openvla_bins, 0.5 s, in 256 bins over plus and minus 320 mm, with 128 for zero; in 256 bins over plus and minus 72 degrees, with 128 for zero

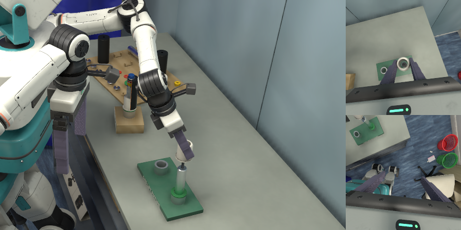R -223 73 1121, -9 82 56, -12 55 -83, 128. L 37 96 1441, 35 69 64, 30 56 -77, 42. Base. Camera 1864, 10 -82 -56

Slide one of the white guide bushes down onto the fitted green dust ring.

128 128 128 128 128 128 255 127 137 134 128 128 128 70 128 128 128
